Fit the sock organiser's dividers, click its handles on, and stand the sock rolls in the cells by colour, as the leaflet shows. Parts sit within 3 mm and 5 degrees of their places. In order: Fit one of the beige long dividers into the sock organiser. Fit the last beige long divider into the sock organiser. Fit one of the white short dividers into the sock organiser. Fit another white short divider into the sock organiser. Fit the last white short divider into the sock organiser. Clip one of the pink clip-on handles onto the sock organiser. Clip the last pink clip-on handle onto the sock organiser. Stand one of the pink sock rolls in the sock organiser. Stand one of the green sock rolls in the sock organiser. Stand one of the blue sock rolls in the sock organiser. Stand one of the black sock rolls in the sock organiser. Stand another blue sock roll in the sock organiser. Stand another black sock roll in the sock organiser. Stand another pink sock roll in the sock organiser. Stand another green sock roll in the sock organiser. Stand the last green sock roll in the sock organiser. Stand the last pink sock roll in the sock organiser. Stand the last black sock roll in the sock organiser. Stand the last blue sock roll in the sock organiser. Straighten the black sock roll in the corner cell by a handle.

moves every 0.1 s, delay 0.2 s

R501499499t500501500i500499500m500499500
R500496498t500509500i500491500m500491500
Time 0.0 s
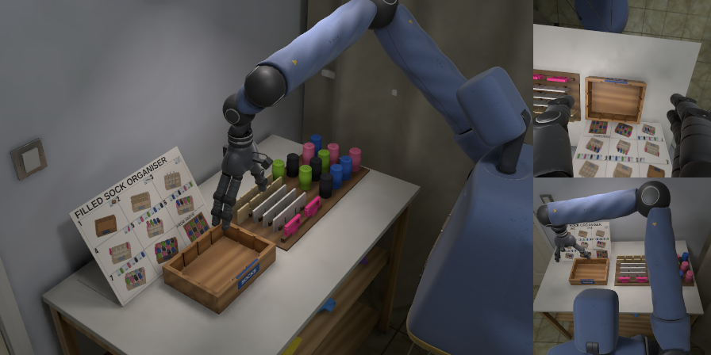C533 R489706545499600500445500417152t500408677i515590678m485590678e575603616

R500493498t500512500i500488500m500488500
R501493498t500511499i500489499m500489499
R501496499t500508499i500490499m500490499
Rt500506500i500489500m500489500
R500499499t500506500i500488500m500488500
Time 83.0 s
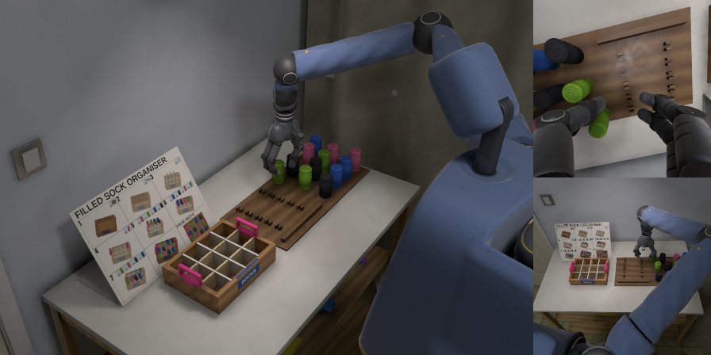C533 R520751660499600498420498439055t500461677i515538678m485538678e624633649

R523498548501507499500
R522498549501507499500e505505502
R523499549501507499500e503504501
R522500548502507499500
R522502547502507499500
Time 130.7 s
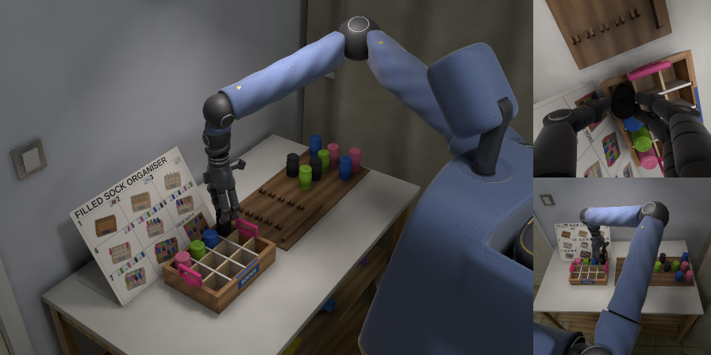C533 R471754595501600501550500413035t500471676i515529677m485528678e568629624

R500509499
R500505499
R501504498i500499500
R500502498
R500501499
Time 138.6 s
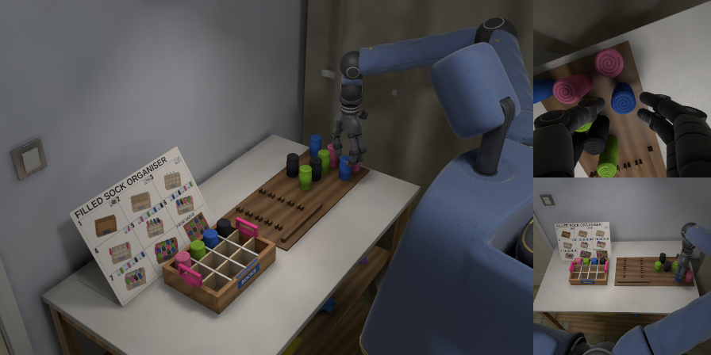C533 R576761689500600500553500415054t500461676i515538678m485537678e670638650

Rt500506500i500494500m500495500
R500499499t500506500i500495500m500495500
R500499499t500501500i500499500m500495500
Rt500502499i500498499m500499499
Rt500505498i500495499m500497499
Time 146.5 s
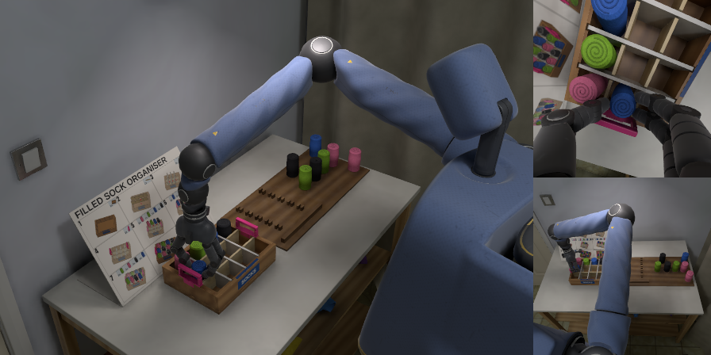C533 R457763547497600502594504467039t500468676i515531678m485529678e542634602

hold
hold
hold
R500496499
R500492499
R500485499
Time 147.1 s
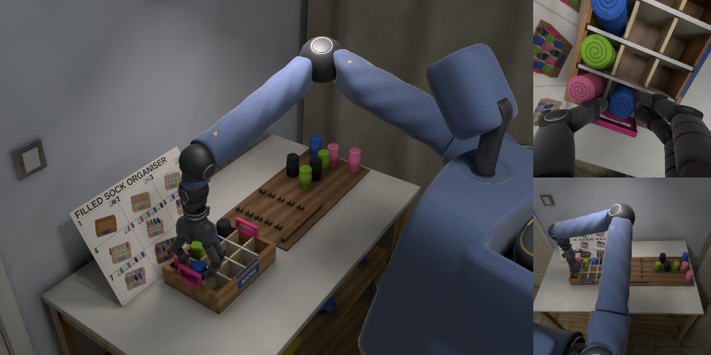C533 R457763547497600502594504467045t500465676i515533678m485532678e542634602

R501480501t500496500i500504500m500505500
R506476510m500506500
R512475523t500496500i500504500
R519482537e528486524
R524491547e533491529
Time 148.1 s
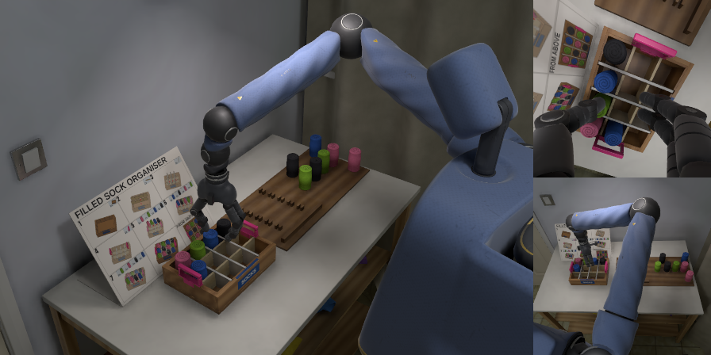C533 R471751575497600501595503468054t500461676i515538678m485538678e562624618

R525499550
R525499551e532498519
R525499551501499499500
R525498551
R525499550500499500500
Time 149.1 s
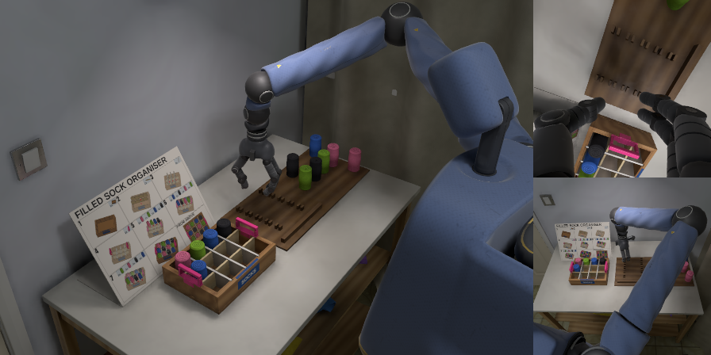C533 R498750630499600500596501471054t500461676i515538678m485538678e598623639

R525499551
R525499552501499499500
R526499551
R525498551500499500500e519513509
R525498551500499500500e518518510
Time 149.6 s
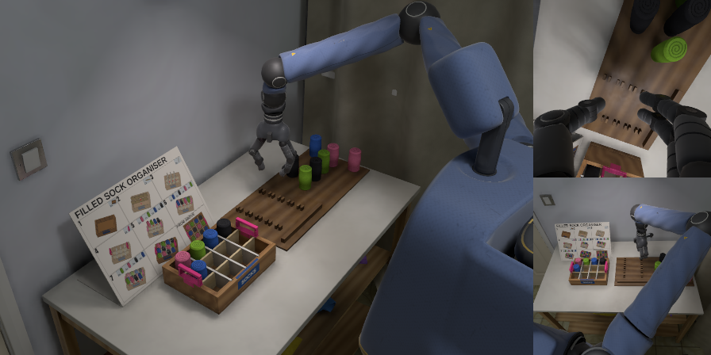C533 R511750658499600500596501472054t500461676i515538678m485538678e612624643

R526500551e513513507
R524502549
R521505542
R517508533
R511510520
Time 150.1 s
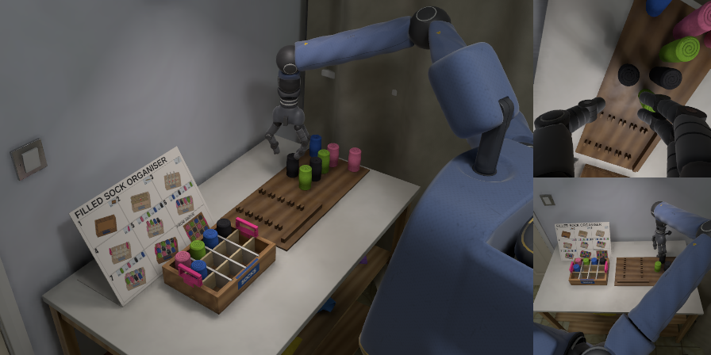C533 R524751685499600499596500473054t500461676i515538678m485538678e621628647

R505508509
R500503501
hold
hold
hold
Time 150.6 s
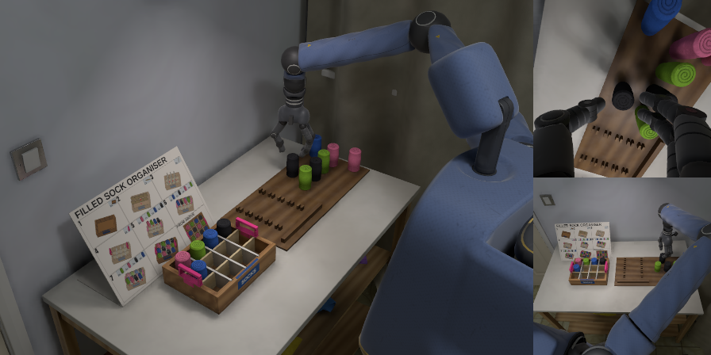C533 R528756693500600500596500473054t500461676i515538678m485538678e622632648

hold
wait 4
R500503498
R500509497e497516504
R501514497500499499500e498522505
R501515498t500504500i500497500m500497500e498520504
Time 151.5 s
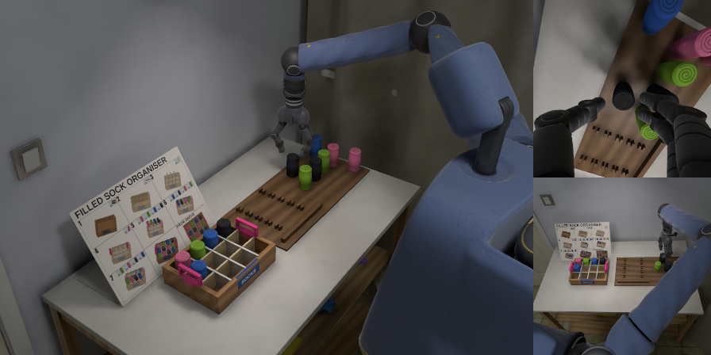C533 R528757693500600500596500473054t500461676i515538678m485538678e622632648

R500510499i500496500m500496500e497513502
R500504499t500505500m500496500
R500500498t500505500i500496500m500496500
R500500498t500505500i500496500m500496500
Rt500505500i500496500m500496500
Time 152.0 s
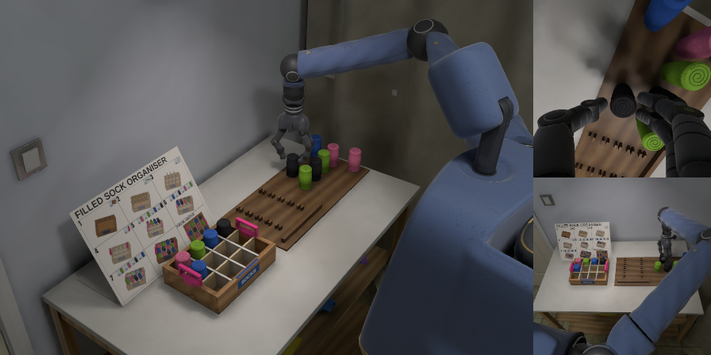C533 R528763693501600500597499474046t500465676i515534678m485534678e622638650

Rt500504500i500496500m500496500
Rt500499500i500501500m500496500
Rt500502499i500499500m500499500
R500497499t500505499i500497500m500498500
R500488498t500508498i500496499m500497499
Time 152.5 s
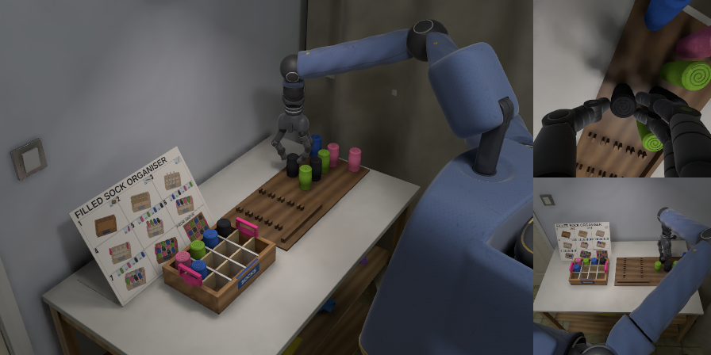C533 R528763693500600500597499474040t500468677i515531678m485530678e622639650

R499476496t500505499i500497499m500498499
R496462490i500496499m500497499
R492455481500498500500
R486455470500496500500i500497500
R481462461500496500500
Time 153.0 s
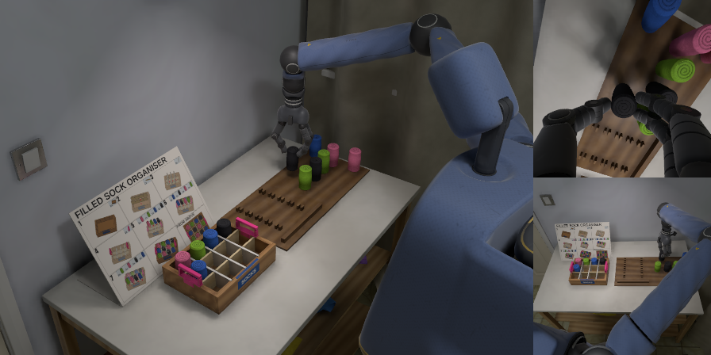C533 R527752690500600500597500474037t500471676i515530678m485530678e623634649

R478472454500495499500
R477479450500495499500e484485492
R476485447499495500500
R475489446499495500500
R476493447499495500500
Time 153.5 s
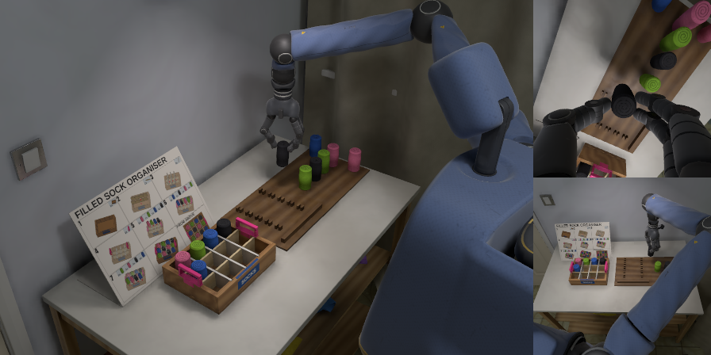C533 R515736666500600501599500483036t500471676i515530678m485530678e619622644

R475496446499495500500
R475498446499495500500e474497492
R475499445500495500500
R475498445500495500500e470491487
R475498446499495500500e468485483
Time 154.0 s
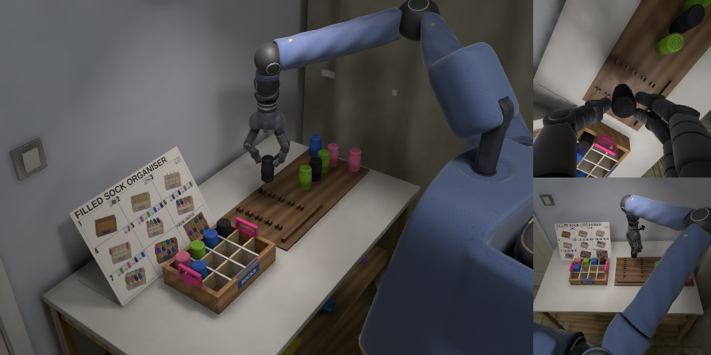C533 R504735641500600500600500492036t500471676i515530678m485530678e610620641

R475498446499495500500e466488482
R476499446499495500500e468497485
R476499446499495500500e468501486
R476498447500495500500
R475499446500495500500
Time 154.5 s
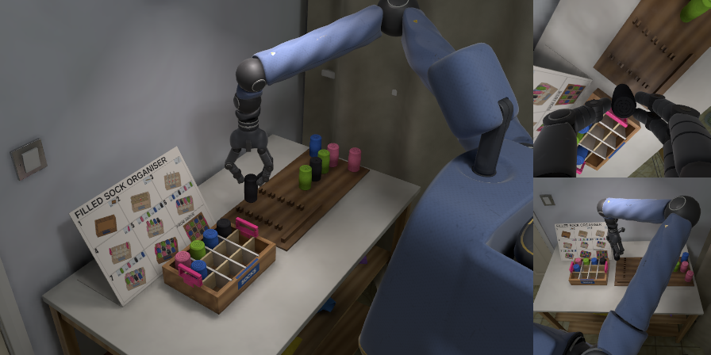C533 R491735613500600500600500501036t500471676i515530678m485530678e594614633

R475500445499495500500
R475499446499495501500
R476498447500495501500e466501478
R476499447500495500500e464501475
R476499447500496500500e464502474
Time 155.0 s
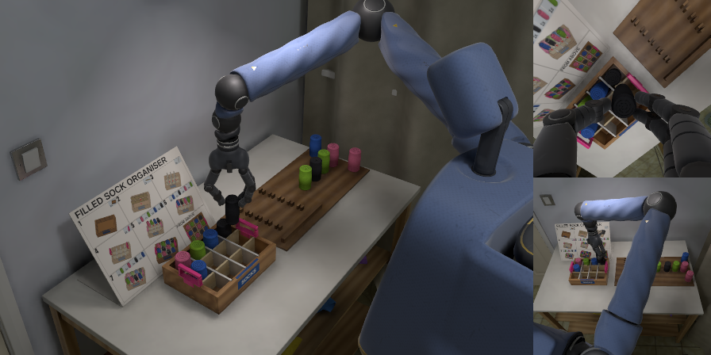C533 R477735585500600500600500510036t500471676i515530678m485529678e576614623

R478501453499497500500e469504477
R482502461
R489503475
R494503486
R498502495500500501500
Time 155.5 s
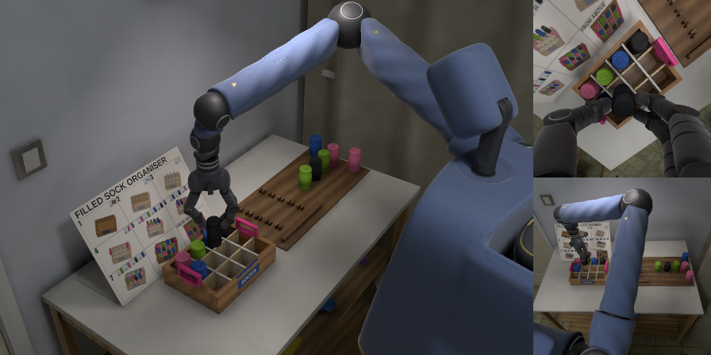C533 R466736561501600500599499515036t500471676i515530678m485529678e558614609

hold
hold
hold
hold
hold
hold
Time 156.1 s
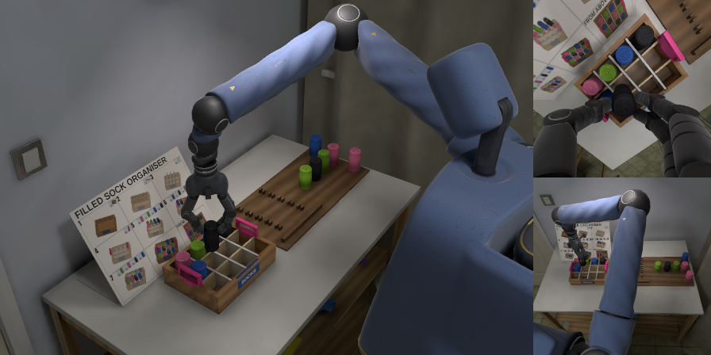C533 R466737560500600500599500515036t500471676i515530678m485529678e557615609

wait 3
R501500499
Ri500497499
hold
hold
R499506497501500499500
R498514496502500498500
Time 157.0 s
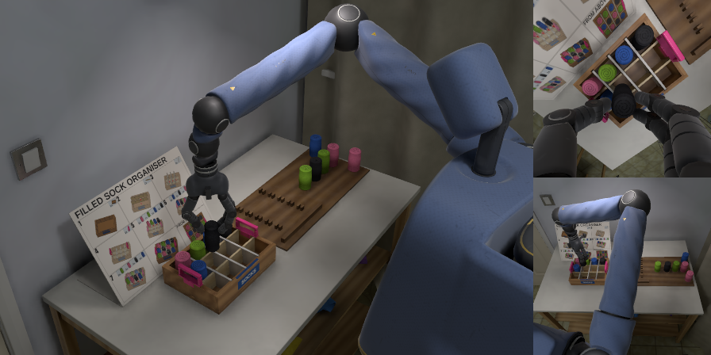C533 R466737560500600500599500515035t500471676i515529678m485529678e557615609

R498524496503500498500
R498529497504500498500
R500533498
R501533498
R501529499
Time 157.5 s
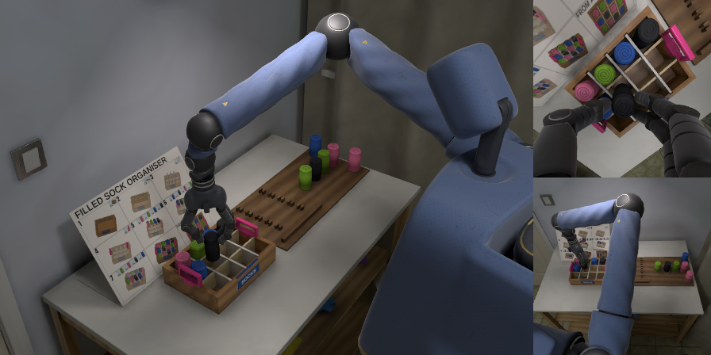C533 R465750559504600504599496515035t500471676i515529678m485529678e550622606

R500524499
R500516499
R500510499
R500506498
R500505498
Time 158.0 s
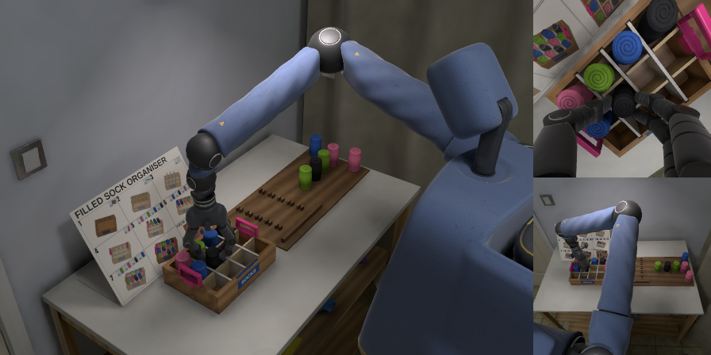C533 R465761560503600504599496515035t500471676i515529678m485529678e548629607

hold
R500502499
hold
hold
R500499499
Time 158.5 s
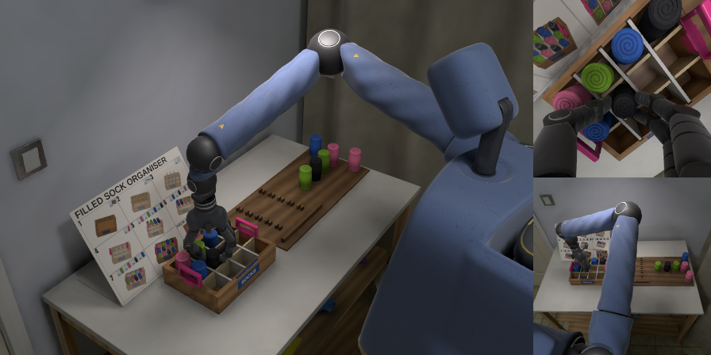C533 R465763560503600504599496515035t500472676i515529677m485529677e547631607

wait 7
Rt500502500
Rt500501500i500498500m500499500
R500501498t500499500i500501500m500501500
Rt500498500i500502500m500502500
Rt500497500i500503500m500503500
Rt500496500i500504500m500504500
Rt500492500i500507500m500507500
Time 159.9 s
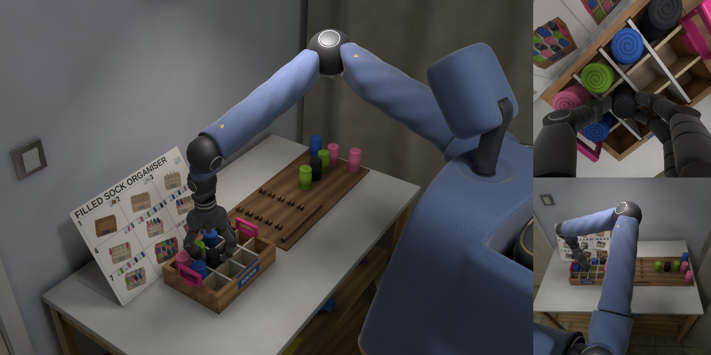C533 R465763560503600504599496515038t500470676i515531678m485530677e547631607

R500499498t500492500i500505500
hold
hold
hold
hold
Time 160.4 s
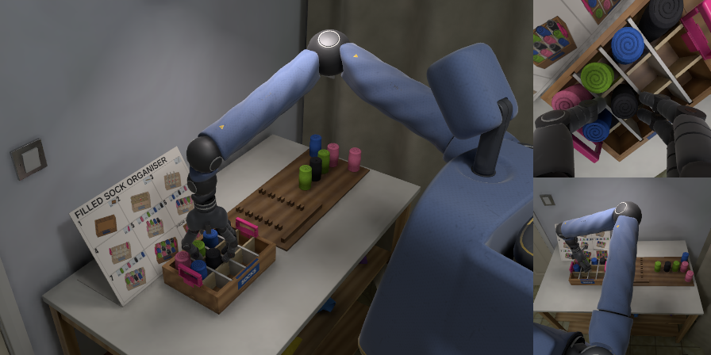C533 R465763560503600504599496515054t500461676i515537678m485537678e547631607

hold
R500497499
R500494499
R500488499
R500482499
R505477505
R514475515
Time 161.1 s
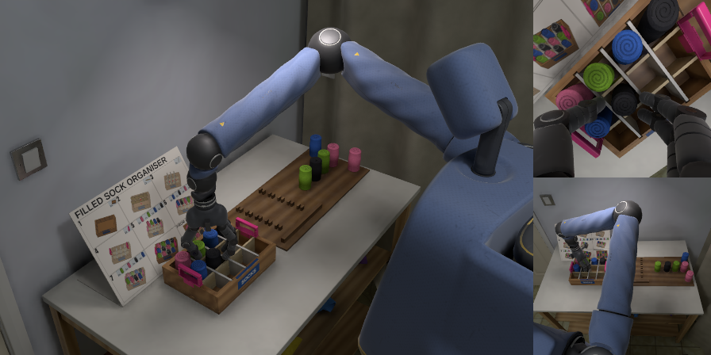C533 R465760560503600504599496515054t500461676i515537678m485538678e548630607

R524479527
R532487537500499500500
R537495542e540494531
R538498543499499499500e542494530
R537499542499499499500
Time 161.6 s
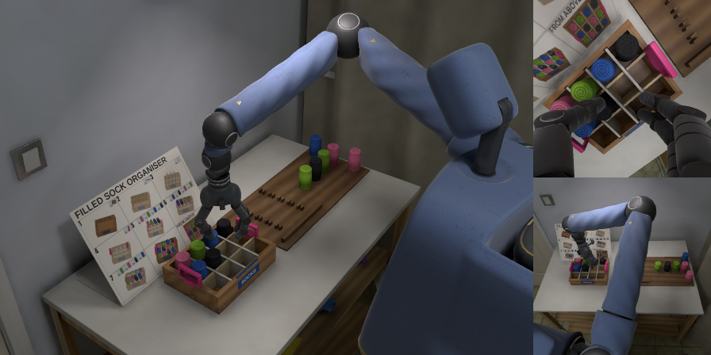C533 R478751575502600505599497516054t500461676i515537678m485538678e564622618

R537499542
R538499543500499500500
R538498544e546498524
R537498544500499500500e545498521
R537498542e545499519
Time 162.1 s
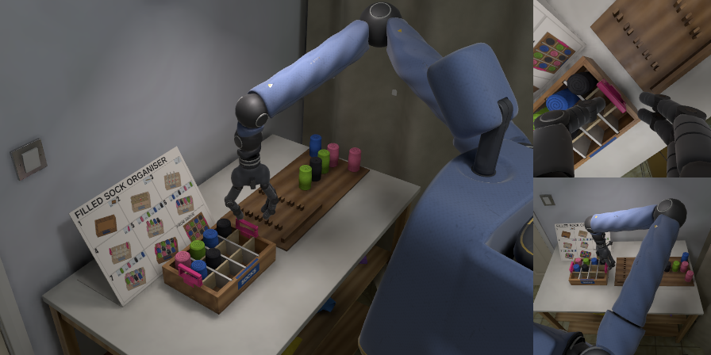C533 R496751596502600503598497518054t500461676i515537678m485538678e583621630

R537499542500499500500e545501518
R538499543e545502516
R537498543500499500500e545501514
R537498543
R537498543500499500500
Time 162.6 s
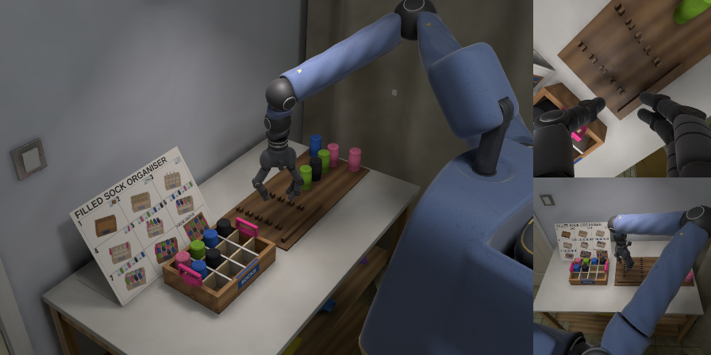C533 R518751621501600503598498519054t500461676i515537678m485538678e613619642

R538499543
R537498543500499500500e541503507
R537498543e539502505
R537498543500499500500e538504504
R538499543e539510505
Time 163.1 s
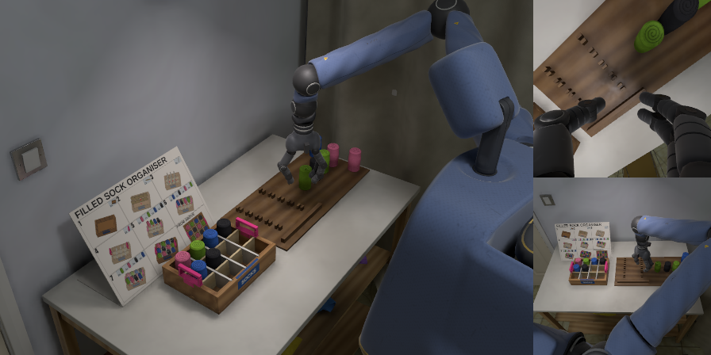C533 R535751643501600502598499521054t500461676i515537678m485538678e632621646

R537498543500499500500e541521507
R537498543e538521506
R538499543500499500500e533513502
R537498543
R537498542500499499500
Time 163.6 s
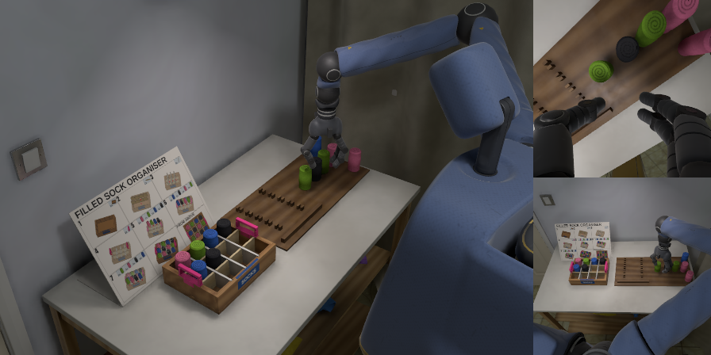C533 R555751666500600501597500523054t500461676i515537678m485538678e654626648

R537497543
R536499543501499500500
R537501543e519506499
R534503539e513505499
R528506532
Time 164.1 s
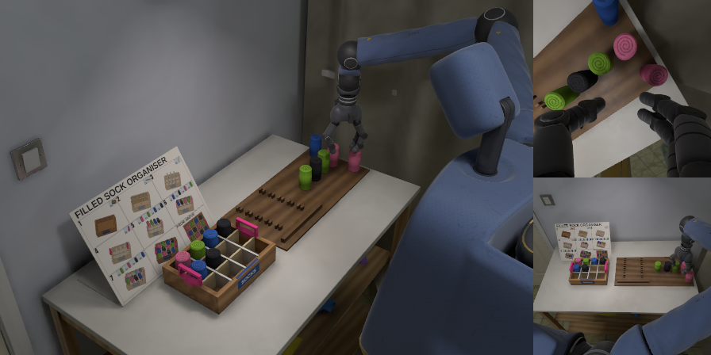C533 R575751689500600500597500525054t500461676i515537678m485538678e668630648

R519508522
R510508511e502512503
R503505503e501512503
R501501499
R500498498500499500500
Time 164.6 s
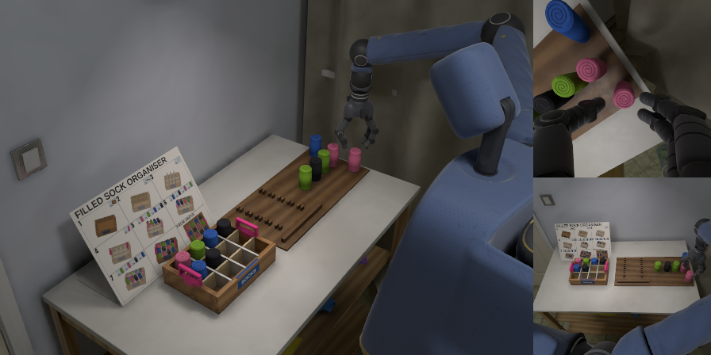C533 R586755702500600500597500525054t500461676i515537678m485538678e674633648

hold
R500498499500500500500
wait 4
R499498498
hold
R499497498
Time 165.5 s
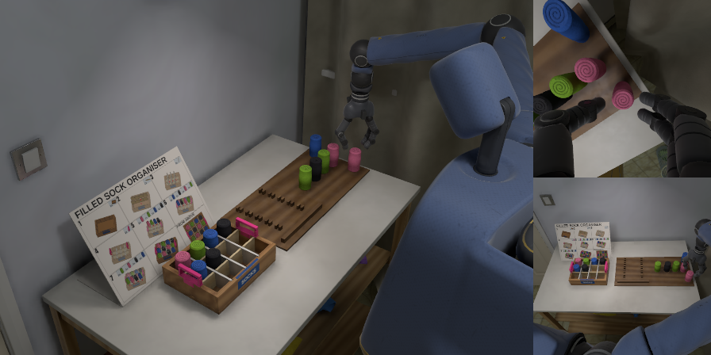C533 R586755702500600500597500525054t500461676i515537678m485538678e674634648

hold
hold
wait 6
R501504498
R502511498
R502516498
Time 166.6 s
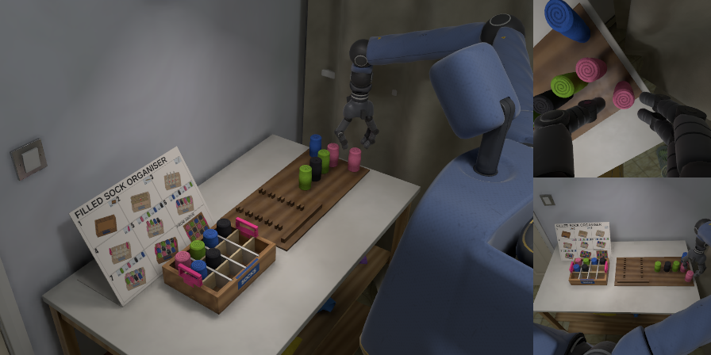C533 R586755702500600500597500525054t500461676i515537678m485538678e674634648

R500515499t500503500i500496500m500497500e499515504
R499510499t500504500m500496500
R500506498i500496500
R500501498t500504500i500496500m500496500
R500500498t500504500i500496500m500496500
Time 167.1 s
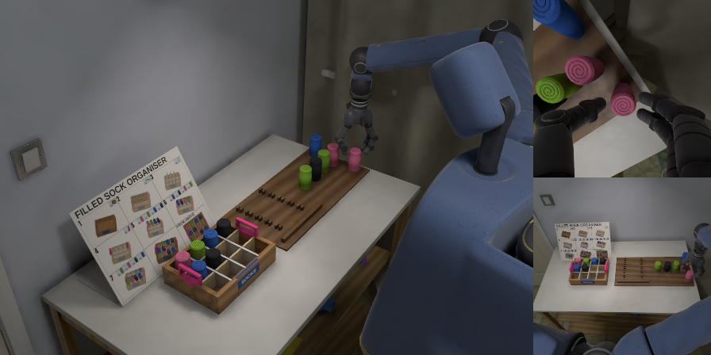C533 R586762702501600500597499525050t500463676i515535678m485536678e674639649

Rt500504500i500496500
Rt500504501i500496501m500496501
Rt500499500i500501500
Rt500498500m500496500
R500497498m500494500
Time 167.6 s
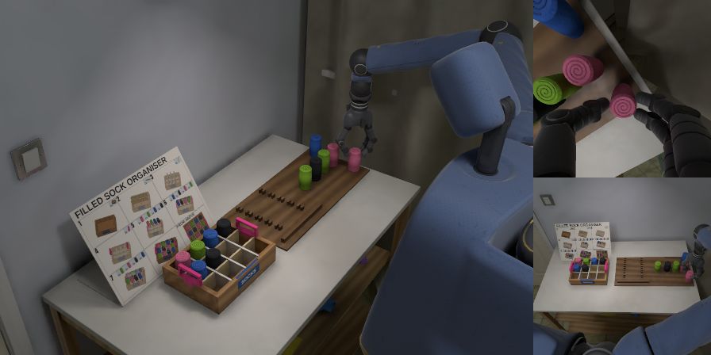C533 R586763702500600500597500525040t500468677i515531678m485530678e674639649

R500489498t500504500i500497500m500498500
R499477497t500507499i500494499m500497499
R494462492t500508498
R487454484t500504499i500498500
R479456474500501500500
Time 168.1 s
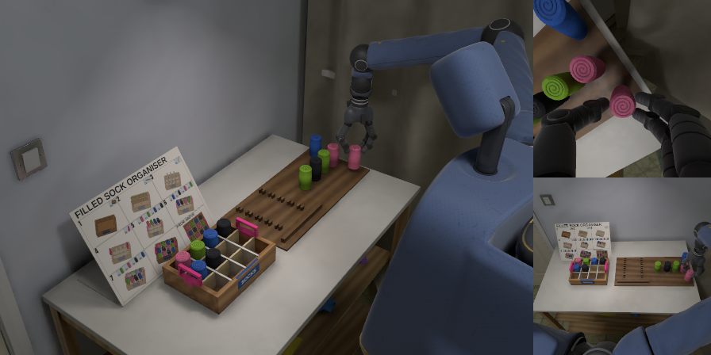C533 R586757702500600500597500525038t500468677i515530678m485528678e675638649

R472462467i500497500e487483498
R467471461t500504499i500496499m500496499e482484499
R463478458e478487500
R463485456e476491501
R463489455e474493502
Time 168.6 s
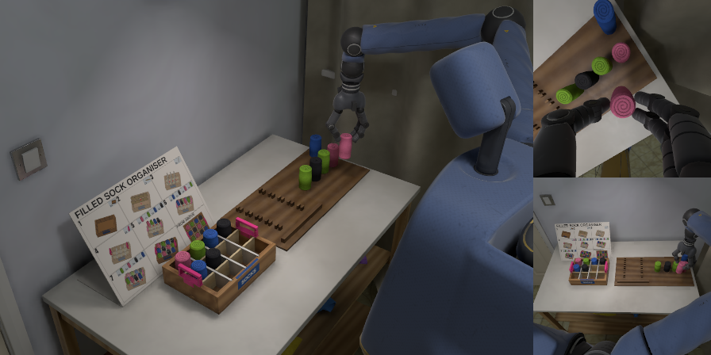C533 R573739686500600501597500524037t500469676i515529678m485527678e672628647

R462493454499501500500e472494502
R462496454
R462497454
R462498455
R462499455e465497500
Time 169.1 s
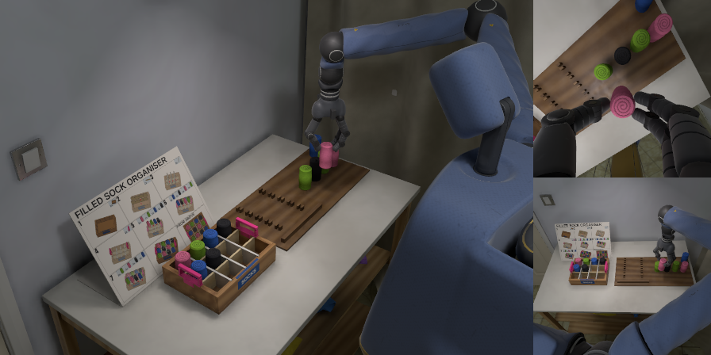C533 R551735661500600501597500523036t500469676i515529678m485527678e655623647

R462499454t500503500i500498500m500498500e462493498
R461497454500501500500e458481492
R462498454m500498499e458483491
R462498455t500502499e460492493
R463499455e460499494
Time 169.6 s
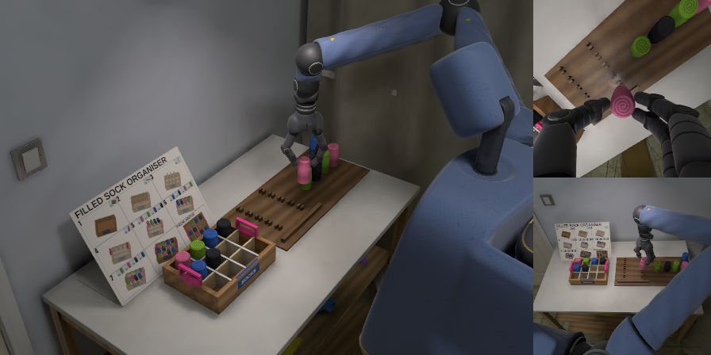C533 R533735640501600501597499522036t500469677i515529678m485527678e638618645

R463499455e459500493
R463499455499501501500e457501491
R462498455
R462498455
R462499455500500500500
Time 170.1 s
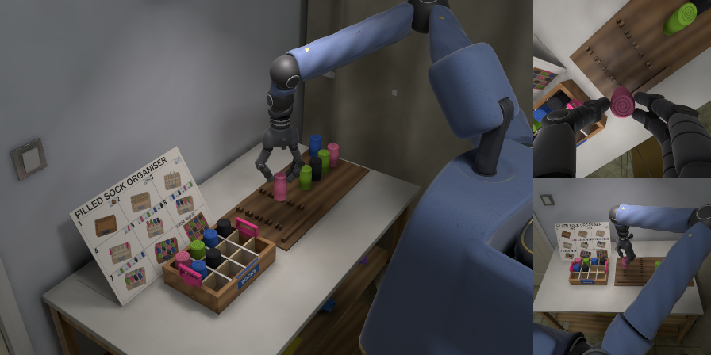C533 R511735615500600500598500521036t500469676i515529678m485527678e611614639

R462499455e454501483
R461499454e454501481
R462499454500501501500e456502480
R463499455
R463499456
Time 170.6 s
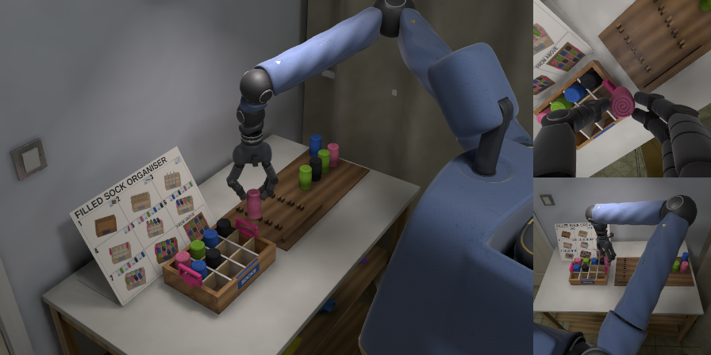C533 R493735594501600500598499521036t500469676i515529678m485527678e591614632

R467501461
R472502467
R483503478
R492503488
R497502495
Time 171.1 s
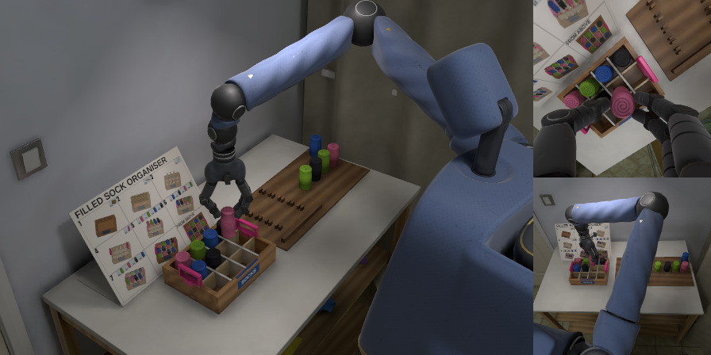C533 R476736574500600500598500520036t500469676i515529678m485527678e570616620

R499500498
hold
hold
hold
hold
hold
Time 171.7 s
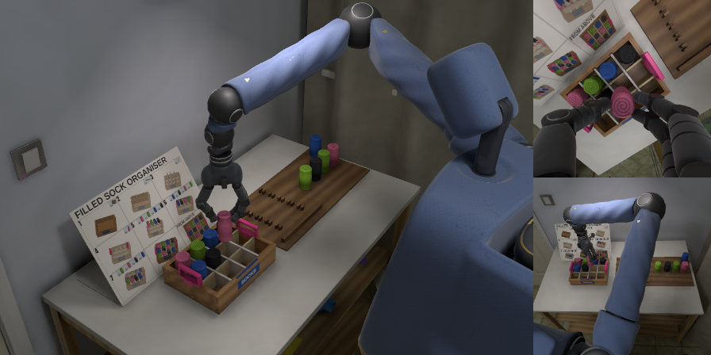C533 R474737572500600500598500521036t500469676i515529678m485527678e567617619

hold
hold
R501499499
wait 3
R500506498503500500500
R501515497505500500500
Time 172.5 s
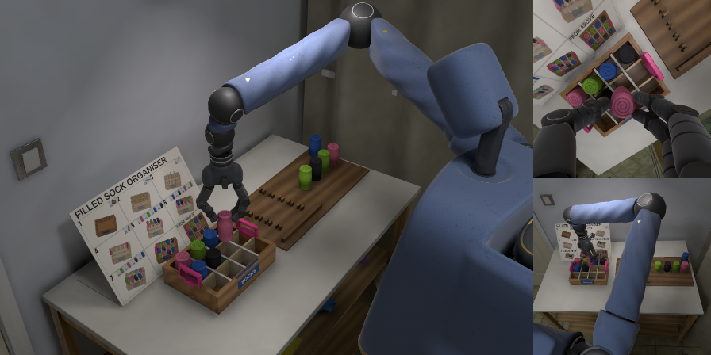C533 R475737573500600500598500521036t500469676i515529678m485527678e568617619

R501524496508500500500e482505488
R501529496510500500500
R500532497508500500500
R500533498t500503499i500498499m500499500
R501530499
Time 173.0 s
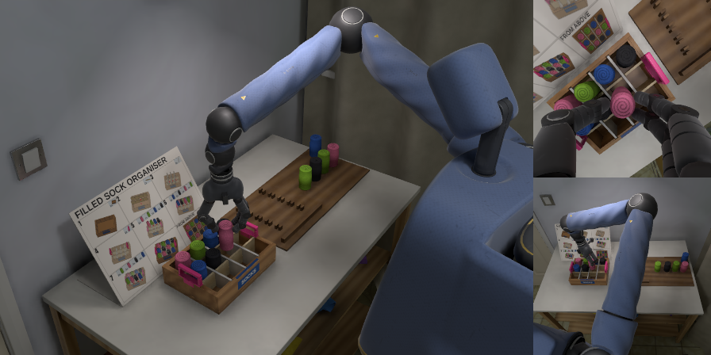C533 R475748572500599512598498520036t500469676i515529678m485527678e561619615

R501524499
R501515498t500503500m500498500
R500508498t500502500
R500505498
R500505499
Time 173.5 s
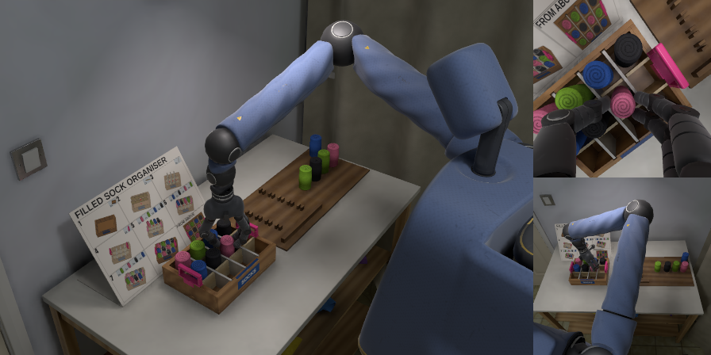C533 R475761572500599513598497520036t500469676i515529678m485527678e556628614

R500503499
hold
Rt500503499
Rt500504499i500497499
R500499499
hold
Ri500497500
hold
